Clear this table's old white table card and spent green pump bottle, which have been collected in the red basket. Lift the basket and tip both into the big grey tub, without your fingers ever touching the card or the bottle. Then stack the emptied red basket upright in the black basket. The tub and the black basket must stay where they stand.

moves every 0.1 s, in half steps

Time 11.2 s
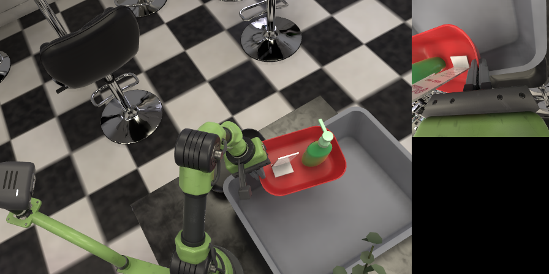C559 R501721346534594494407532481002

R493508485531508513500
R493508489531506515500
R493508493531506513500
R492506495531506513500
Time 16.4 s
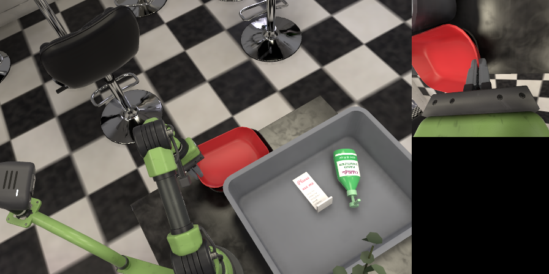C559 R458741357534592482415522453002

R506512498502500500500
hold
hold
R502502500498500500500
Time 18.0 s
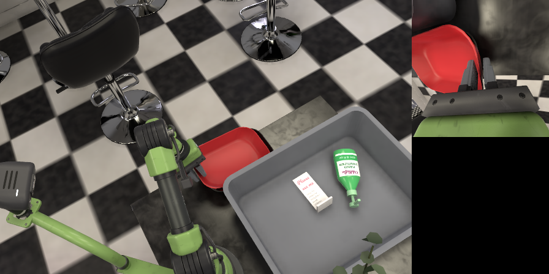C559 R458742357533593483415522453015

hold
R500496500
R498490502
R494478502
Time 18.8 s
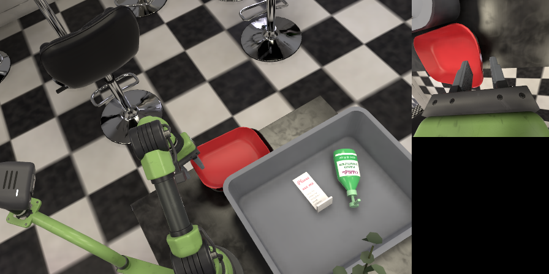C559 R455732358534593483415522453047

R471412510500500500540
R475426510500500500539
R481446509
R487466507
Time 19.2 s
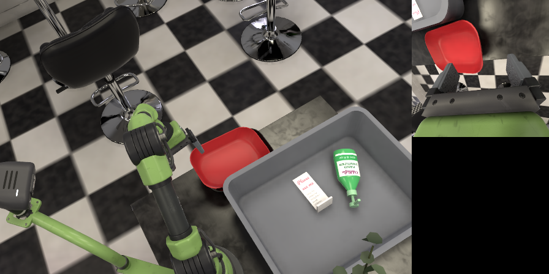C559 R452721359533593483415522453094

R494482504
hold
hold
hold
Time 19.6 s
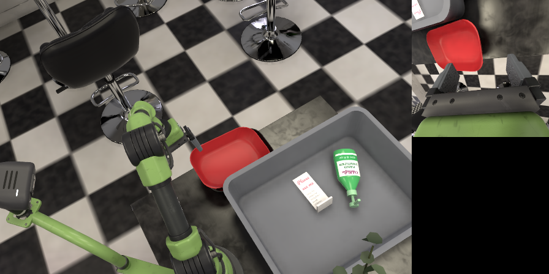C559 R451719360534593483415522453094

hold
hold
hold
hold
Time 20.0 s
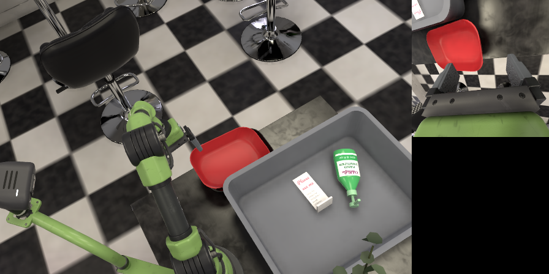C559 R451719360534593483415522453094

hold
hold
hold
hold
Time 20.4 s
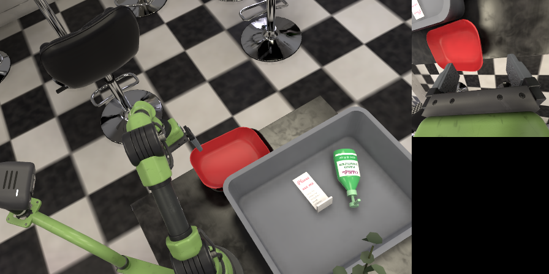C559 R451719360534593483415522453094

hold
hold
hold
hold
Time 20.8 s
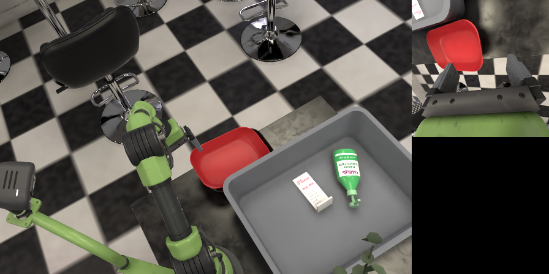C559 R451719360534593483415522453094

done
